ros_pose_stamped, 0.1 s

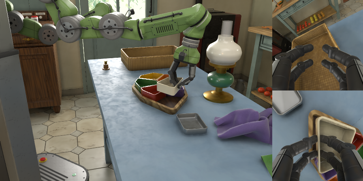R 221 -683 96, -12 16 -98, -10 98 17, 0, tips 19 -5 145, 18 9 145, -18 8 146, -18 -6 145. L 611 -300 200, 62 -58 -52, -78 -46 -42, 17, tips 18 17 147, 18 -16 146, -18 -17 147, -18 17 147. Base. Camera -647 -1011 444, 79 48 -38, 51 -86 -1
right_pose: {position: {x: 0.2206, y: -0.6831, z: 0.0959}, orientation: {x: 0.055, y: -0.994, z: -0.082, w: 0.053}}
right_gripper: {position: 0.0000}
right_thumb: {thumb_x: 0.0186, thumb_y: -0.0049, thumb_z: 0.1448}
right_index: {index_x: 0.0184, index_y: 0.0087, index_z: 0.1453}
right_middle: {middle_x: -0.0184, middle_y: 0.0081, middle_z: 0.1459}
right_ring: {ring_x: -0.0184, ring_y: -0.0056, ring_z: 0.1453}
left_pose: {position: {x: 0.6107, y: -0.2998, z: 0.2000}, orientation: {x: 0.703, y: -0.516, z: 0.487, w: 0.059}}
left_gripper: {position: 0.0168}
left_thumb: {thumb_x: 0.0184, thumb_y: 0.0165, thumb_z: 0.1469}
left_index: {index_x: 0.0184, index_y: -0.0163, index_z: 0.1463}
left_middle: {middle_x: -0.0184, middle_y: -0.0168, middle_z: 0.1466}
left_ring: {ring_x: -0.0184, ring_y: 0.0165, ring_z: 0.1468}
base: {forward: 0.0000, left: 0.0000, turn_left: 0.000}

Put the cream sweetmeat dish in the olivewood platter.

right_pose: {position: {x: 0.2179, y: -0.6838, z: 0.0932}, orientation: {x: 0.031, y: -0.995, z: -0.083, w: 0.052}}
right_thumb: {thumb_x: 0.0186, thumb_y: 0.0186, thumb_z: 0.1303}
right_index: {index_x: 0.0184, index_y: -0.0302, index_z: 0.1163}
right_middle: {middle_x: -0.0184, middle_y: -0.0319, middle_z: 0.1179}
right_ring: {ring_x: -0.0184, ring_y: 0.0304, ring_z: 0.1203}
left_pose: {position: {x: 0.6113, y: -0.2992, z: 0.2000}, orientation: {x: 0.703, y: -0.515, z: 0.487, w: 0.059}}
left_gripper: {position: 0.0170}
left_thumb: {thumb_x: 0.0184, thumb_y: 0.0168, thumb_z: 0.1460}
left_index: {index_x: 0.0184, index_y: -0.0161, index_z: 0.1459}
left_middle: {middle_x: -0.0184, middle_y: -0.0167, middle_z: 0.1466}
left_ring: {ring_x: -0.0184, ring_y: 0.0161, ring_z: 0.1468}
base: {forward: -0.0001, left: -0.0001, turn_left: 0.000}
